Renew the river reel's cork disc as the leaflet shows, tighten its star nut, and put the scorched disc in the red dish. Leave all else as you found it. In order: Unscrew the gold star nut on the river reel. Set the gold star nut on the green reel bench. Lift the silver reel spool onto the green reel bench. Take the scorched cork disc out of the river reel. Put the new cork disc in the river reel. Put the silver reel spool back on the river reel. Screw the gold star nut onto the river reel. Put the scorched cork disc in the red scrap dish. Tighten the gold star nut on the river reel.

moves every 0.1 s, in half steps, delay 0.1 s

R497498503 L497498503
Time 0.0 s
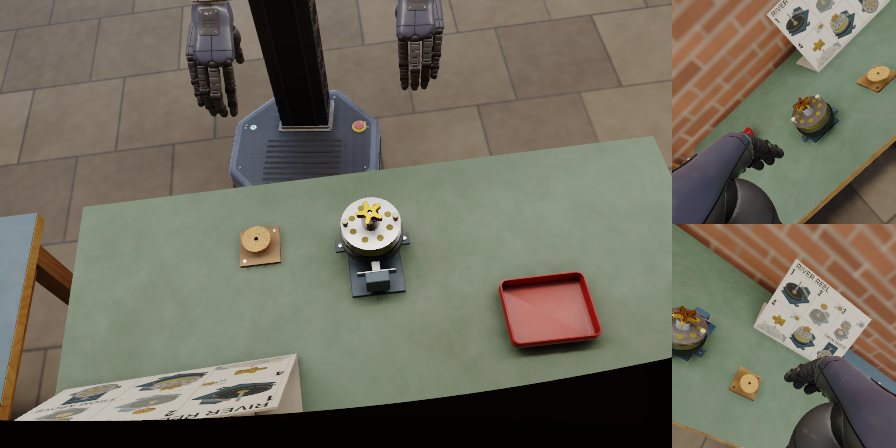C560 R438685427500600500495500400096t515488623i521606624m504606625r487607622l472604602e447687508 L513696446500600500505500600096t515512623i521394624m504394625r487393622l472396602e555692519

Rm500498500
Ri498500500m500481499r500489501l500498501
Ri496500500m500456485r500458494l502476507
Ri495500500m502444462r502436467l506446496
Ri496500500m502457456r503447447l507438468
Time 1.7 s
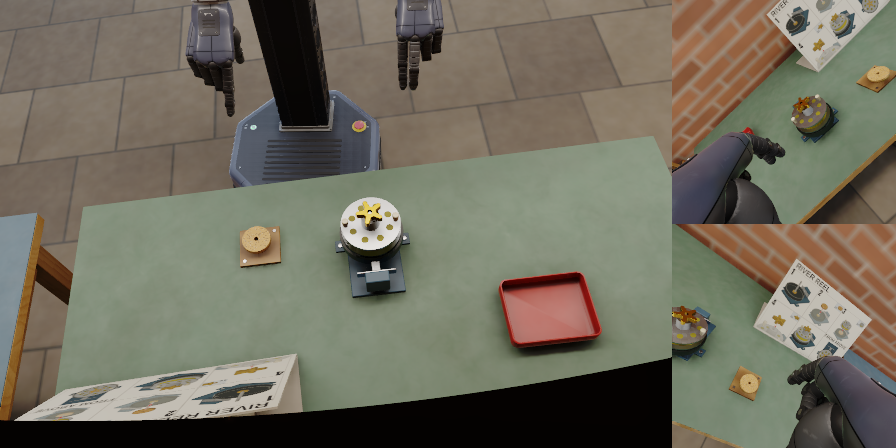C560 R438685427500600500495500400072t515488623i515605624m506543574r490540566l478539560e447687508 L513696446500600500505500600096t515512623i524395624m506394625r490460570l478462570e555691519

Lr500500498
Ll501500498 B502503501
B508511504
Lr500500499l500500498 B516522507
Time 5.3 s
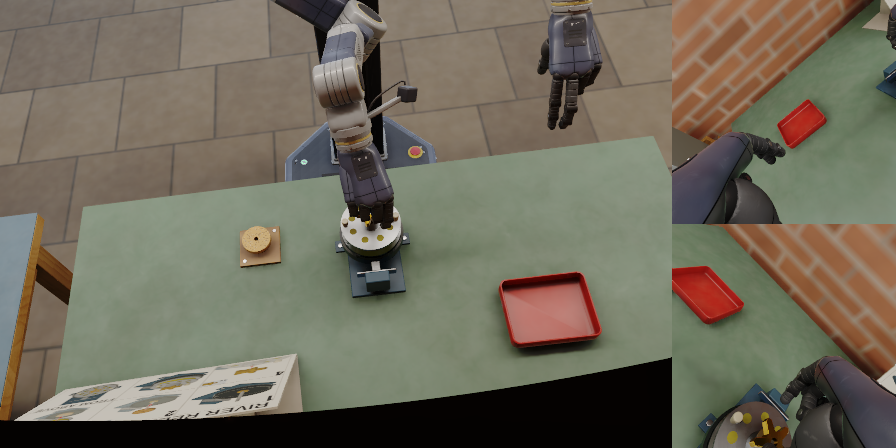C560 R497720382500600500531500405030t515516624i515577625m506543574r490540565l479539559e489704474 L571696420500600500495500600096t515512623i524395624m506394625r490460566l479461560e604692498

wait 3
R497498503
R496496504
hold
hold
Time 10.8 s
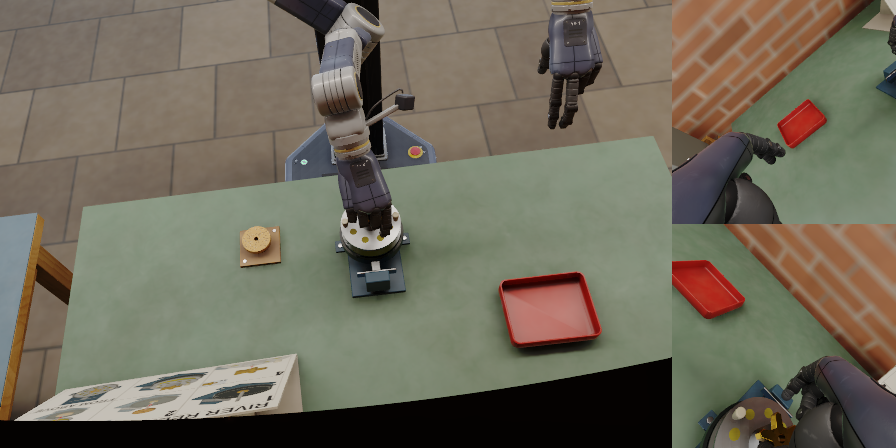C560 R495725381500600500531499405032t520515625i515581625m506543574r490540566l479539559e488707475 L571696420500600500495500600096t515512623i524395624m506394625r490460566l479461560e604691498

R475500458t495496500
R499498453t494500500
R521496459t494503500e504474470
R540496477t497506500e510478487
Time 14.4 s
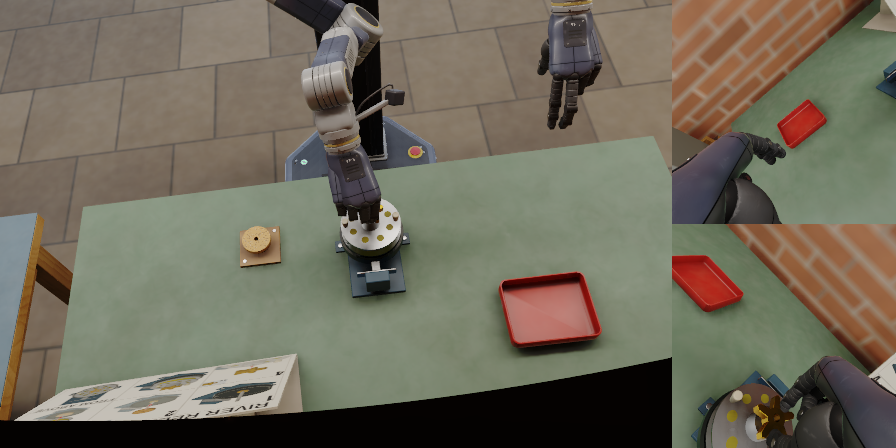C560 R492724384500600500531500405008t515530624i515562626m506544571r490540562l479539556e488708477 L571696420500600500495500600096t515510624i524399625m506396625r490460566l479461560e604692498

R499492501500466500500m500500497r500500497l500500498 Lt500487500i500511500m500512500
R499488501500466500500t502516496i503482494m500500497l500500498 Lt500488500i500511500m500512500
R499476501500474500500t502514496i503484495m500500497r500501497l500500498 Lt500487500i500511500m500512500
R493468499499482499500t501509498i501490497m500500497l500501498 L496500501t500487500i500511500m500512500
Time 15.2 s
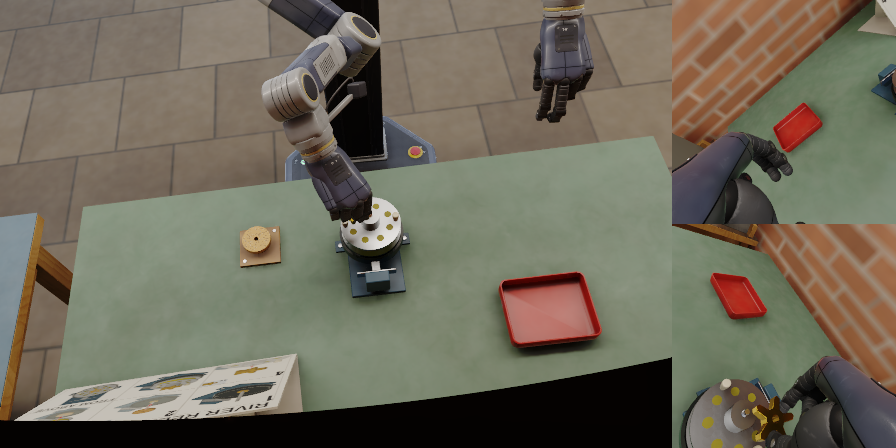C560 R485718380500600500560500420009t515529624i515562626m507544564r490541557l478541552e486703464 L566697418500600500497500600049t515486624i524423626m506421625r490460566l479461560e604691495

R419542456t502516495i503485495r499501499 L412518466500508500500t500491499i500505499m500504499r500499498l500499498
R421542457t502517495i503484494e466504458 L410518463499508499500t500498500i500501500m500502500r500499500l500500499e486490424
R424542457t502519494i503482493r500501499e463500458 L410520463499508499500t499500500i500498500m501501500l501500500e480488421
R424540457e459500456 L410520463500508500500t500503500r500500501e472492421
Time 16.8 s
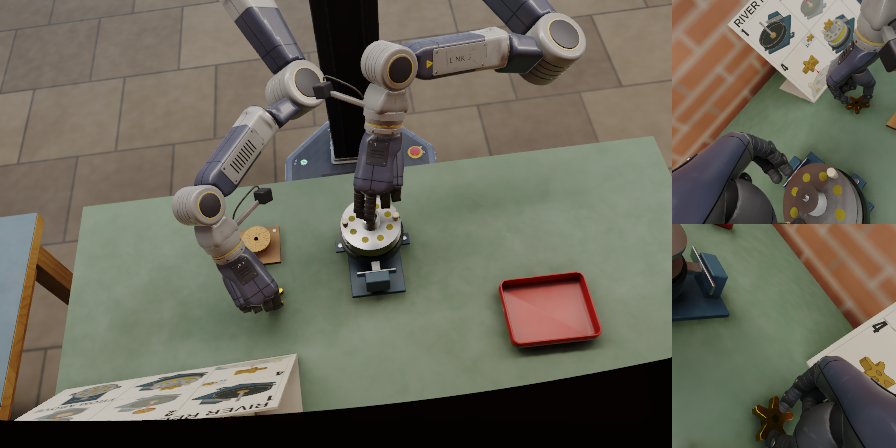C560 R445752356500600500560500420008t515530624i516561626m507545563r490543556l478541551e461707442 L493719386500600500521500598044t515483624i524423625m507424625r490459566l479461559e571688439

L497518500
hold
L500498503499500499500
hold
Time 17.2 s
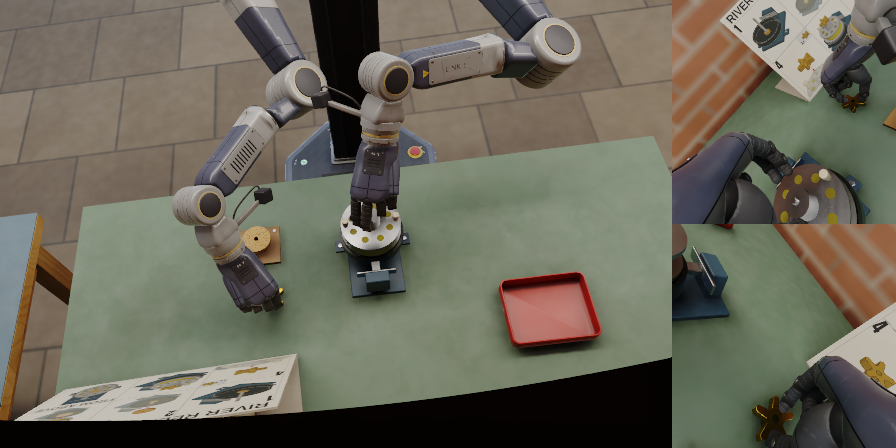C560 R445752356500600500560500420008t515530624i516561626m507545563r490543556l478541551e461707442 L493722385500600500521500598044t515483624i524423625m507424625r490459566l479461559e570690439

Rt503519494r500501500 L499500501
L503516500
L504530499
L503536500
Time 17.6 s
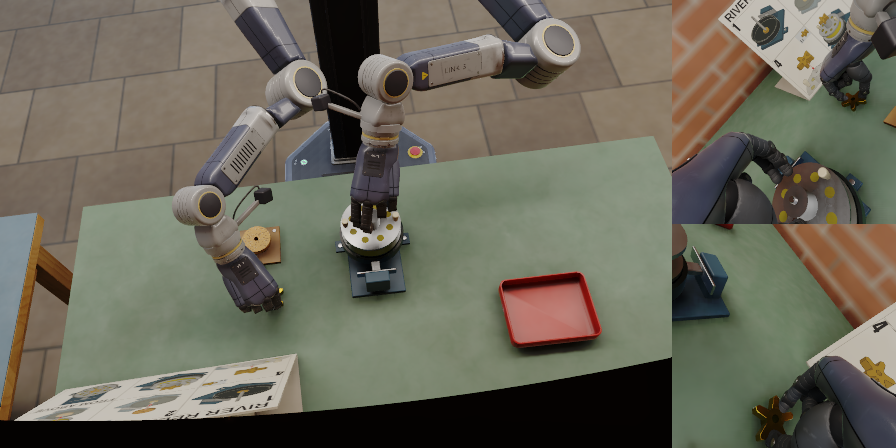C560 R445752356500600500560500420008t515530624i516561626m507545563r490543556l478541551e461707442 L493724385500600500521500598044t515483624i524423625m507424625r490459566l479461559e570691439

L501532501e501512507
L500520503
hold
hold
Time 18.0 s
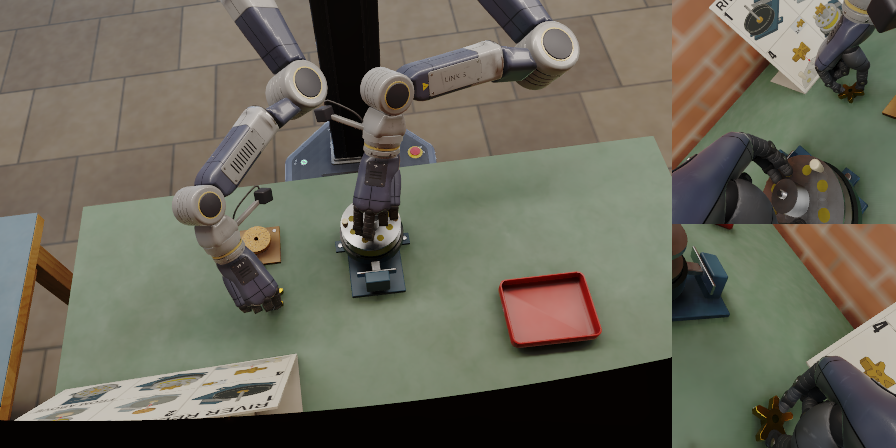C560 R445752356500600500560500420008t515530624i516561626m507545563r490543556l478541551e461707442 L493730385500600500521500598044t515483624i524423625m507424625r490459566l479461559e570694441

Rt503515496i501486496 Lt500496500i500505500m500504500
Rt501505499i500495499 Lt500488500i500512500m500512500
Rt500499500i500501500 Li500512500m500512500
Rt500498500i501502500 Lt500496500i500502500m500504500
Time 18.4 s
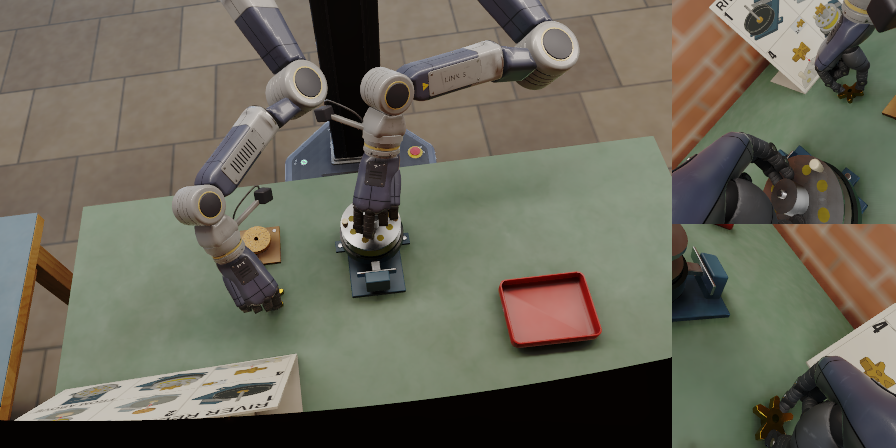C560 R445752356500600500560500420009t515529624i516562626m507545563r490543556l478541551e461707442 L493730385500600500521500598031t515476624i524431626m507430625r490459566l479461559e570694441

Rt500497500i501503500 Lt500497499i499501499m500501499
Rt500496500i500504500 Lt501489497i499504498m499503497r500500497l500500498
Rt500489500i500512499m500499505r500498503l500499501 Lt502483495i499508497m499507496
Rt500491500i499512499m500498507r500499503l501498505 Li499508498r500500497l501500497
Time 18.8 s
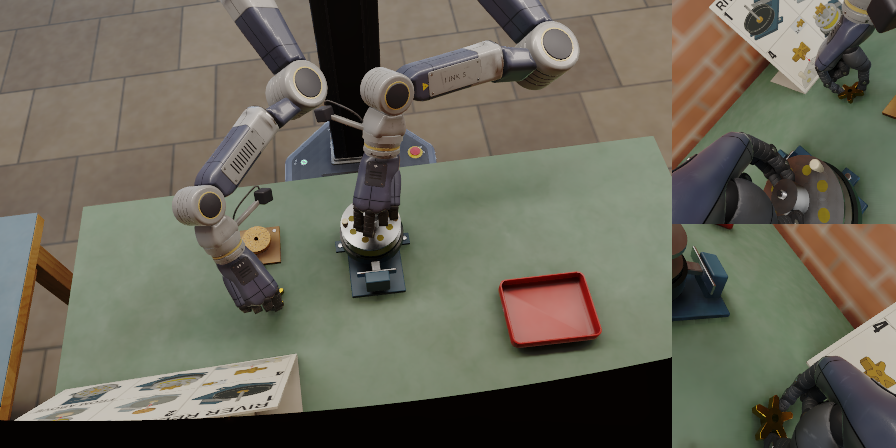C560 R445752356500600500560500420015t515525624i516566626m507545563r490543556l478541551e461707442 L493730385500600500521500598027t515474624i524432625m506432625r490459565l479461558e570694441

Rt500495500i499508499m500498508r500498507l500499504 Lt501484496i499510498m500508498r500500497
Ri499502500m500500506r500500504l500499503 Ll501499498
R500496503t500497500i499503500m500501505r500499503l500500502 L499494501r500500497l500500498
R500488503t500489500i500511500r500500502 L499478501r500500497l500500498
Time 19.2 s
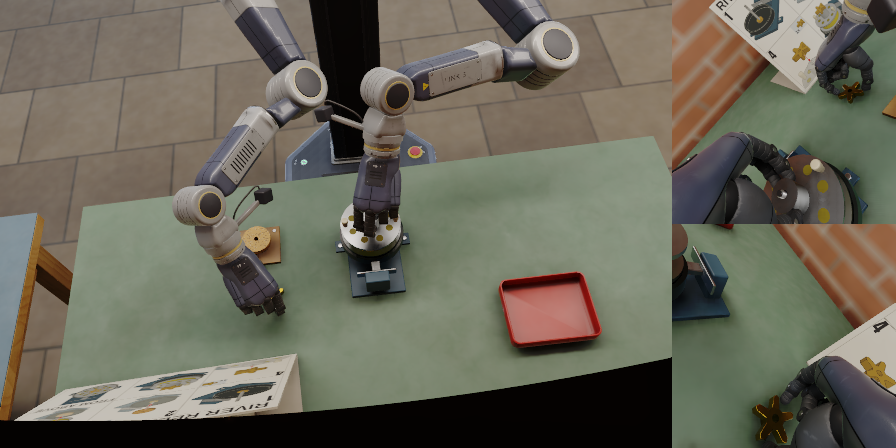C560 R445752356500600500560500420026t515518624i515576625m507543572r490541562l478540555e461707442 L493730385500600500521500598025t515473624i524433625m506433624r490460561l479460555e570694441

R499476501l501500502 L499458501
R499464501r500500502 L499438501m500506498r500499497l500499498
R499460501i500502500r500500502l500500502 L501424501e497460480
R501464501l500500502 L510422499e504456484
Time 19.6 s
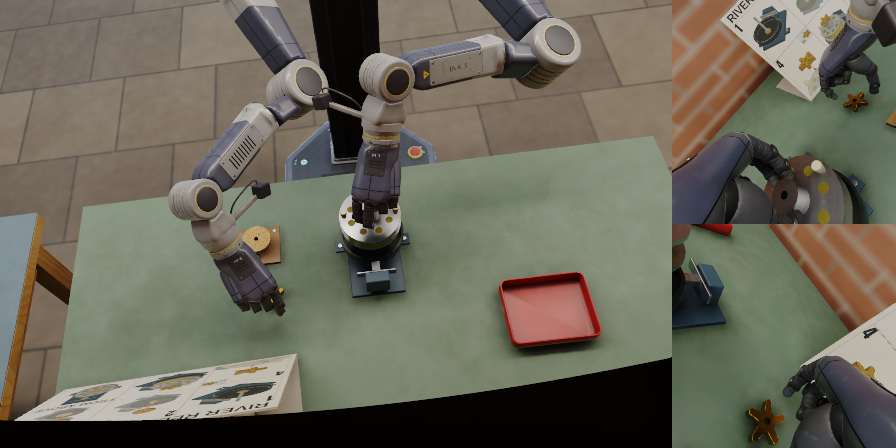C560 R445747356500600500560500420042t515508625i515586625m507544574r490541564l479540558e461706441 L493720385500600500521500598025t514474624i524433625m506433625r490459558l479460553e570691439

R500474503r500499501 L525434492r499499498l500499499e516466496
R500486503r500499501 L557472480e533490516
L583512470e548514537
L595532468e551522545
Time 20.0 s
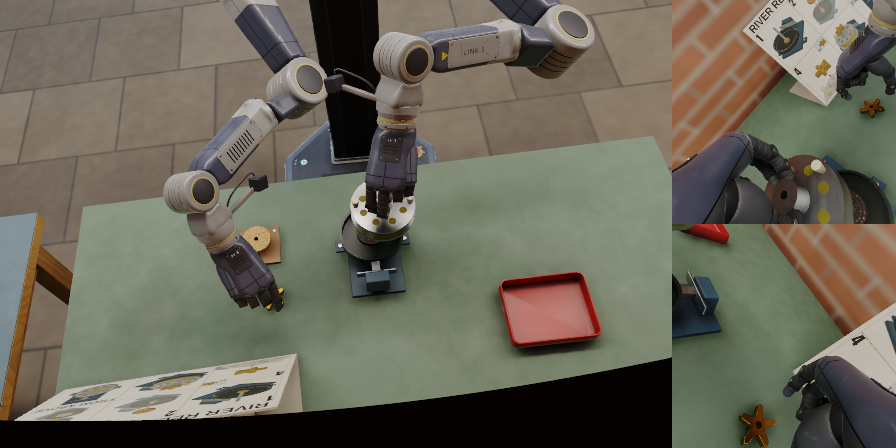C560 R445742356500600500560500420043t515507624i515586625m507544574r490540566l478540559e462704440 L502711381500600500521500598025t514473624i524433625m506433625r490458556l478459552e574684439

L592538468
L583548470
R497498503 L574558475
L547566485
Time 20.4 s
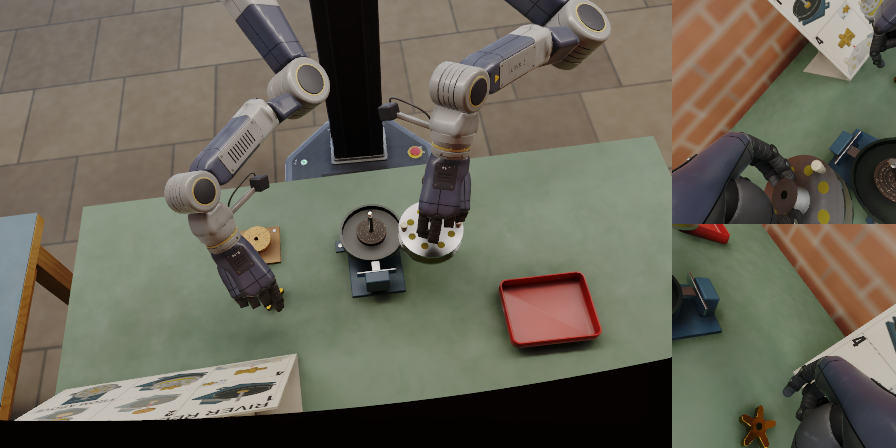C560 R445742356500600500560500420043t515507624i515586625m507544574r490540566l478540559e462704440 L521721374500600500521500598025t514473624i524433625m506433625r490458556l478459552e583690449

L518570496e501530521
L501570501e496528516
L499564501e491528514
L499548501
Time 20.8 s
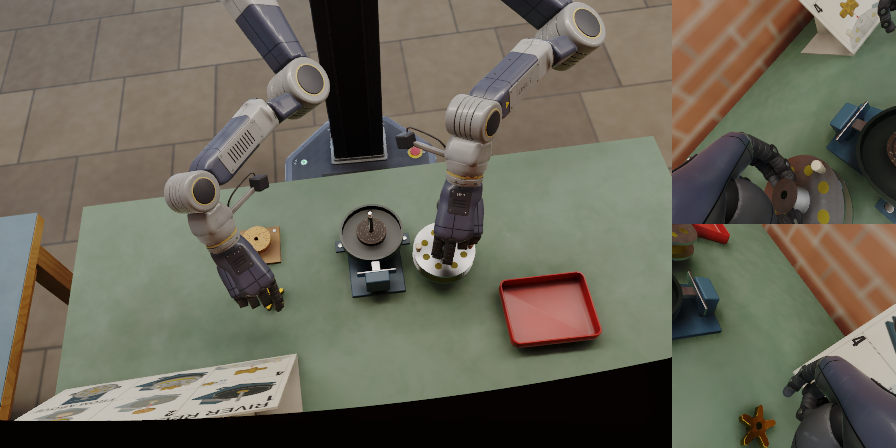C560 R445742356500600500560500420043t515507624i515586625m507544574r490540566l478540559e462704440 L526737372500600500521500598025t514473624i524433625m506433625r490458556l478459552e585697455

L499530501
L499514504t503483495r500499499l500499499
L500502503
hold
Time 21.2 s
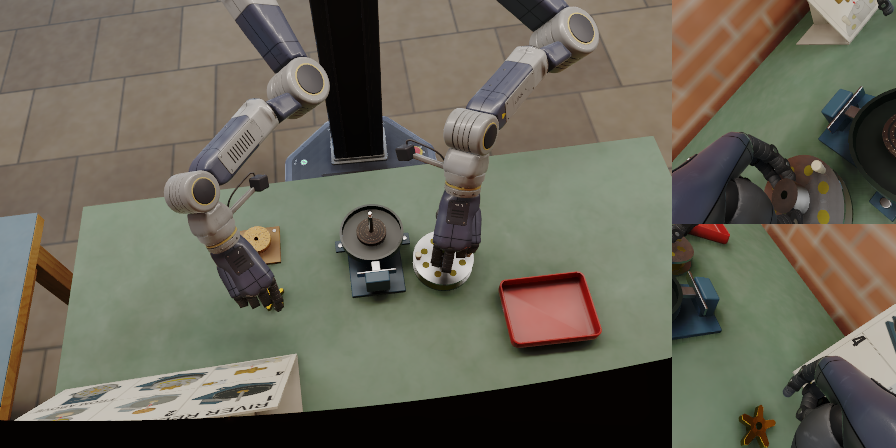C560 R445742356500600500560500420043t515507624i515586625m507544574r490540566l478540559e462704440 L526743372500600500521500598025t514473624i524433625m506433625r490458556l478458551e583701457

R499498501
hold
hold
L497496503
hold
L497496503
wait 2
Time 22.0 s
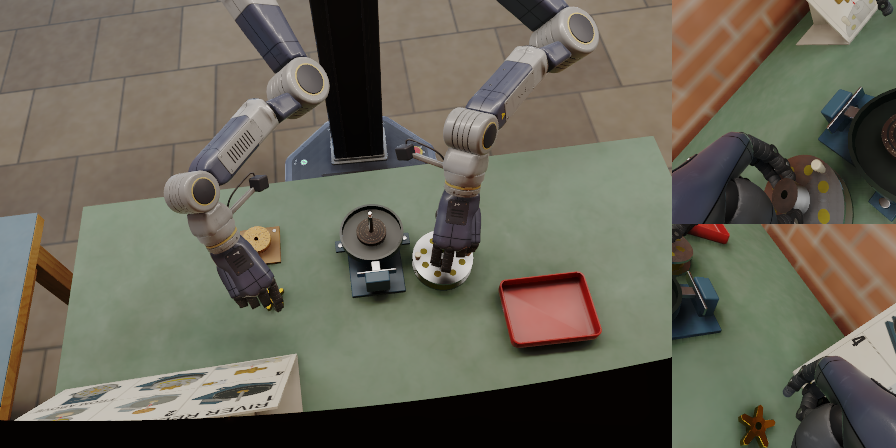C560 R445742356500600500560500420043t515507624i515586625m507544574r490540566l478540559e462704440 L526743373500600500521500598025t515473624i524433625m506433625r490457555l478458551e583701457

hold
Rt500498500i501503500m499500504
Rt500492501i503510501m499505523
Rt500486500i506516500m498528544
Rt500484499i506516499m499552545
